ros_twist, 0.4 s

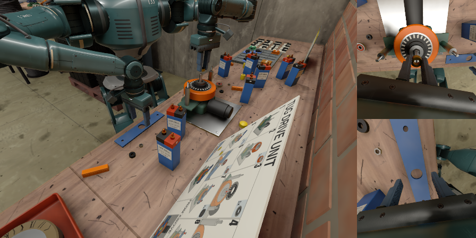R 308 -128 905, 0 1 -100, -95 -31 0, 64. L 333 156 1056, 0 -1 -100, 0 -100 1, 21. Base. Camera 789 -303 1315, -62 46 -64, 59 80 1

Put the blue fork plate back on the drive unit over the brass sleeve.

right_twist: {linear: {x: 0.000, y: 0.000, z: -0.018}, angular: {x: 0.00, y: 0.00, z: 0.00}}
right_gripper: {position: 0.064}
left_twist: {linear: {x: -0.001, y: -0.002, z: 0.001}, angular: {x: 0.00, y: 0.00, z: 0.00}}
left_gripper: {position: 0.000}
cmd_vel: {linear: {x: 0.000, y: 0.000}, angular: {z: 0.000}}
